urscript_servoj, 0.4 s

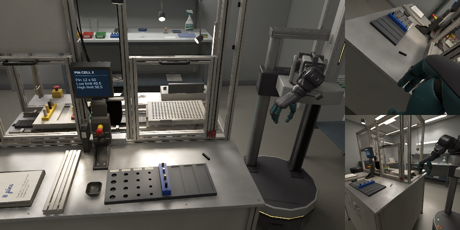R joints 14 100 21 -31 -80 58, 576 -224 1084, 0 0 -100, 31 -95 0, 40, tips 15 20 122, 21 75 123, 4 75 123, -13 76 119, -28 77 107. Torso joints 697. Base. Camera 1754 -556 1718, -86 -13 -49, -16 99 2
servoj([0.2506, 1.7437, 0.021, -0.5457, -1.3886, 1.0050])
rq_move(145)
set_thumb([0.015, 0.020, 0.122])
set_index([0.021, 0.075, 0.123])
set_middle([0.004, 0.075, 0.123])
set_ring([-0.013, 0.076, 0.119])
set_little([-0.028, 0.077, 0.107])
set_torso([0.697])
set_base([0.000, 0.000, 0.0000])

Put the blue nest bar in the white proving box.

rq_move(144)
set_ring([-0.013, 0.075, 0.119])
set_little([-0.028, 0.077, 0.108])
set_base([0.104, 0.021, -0.1085])
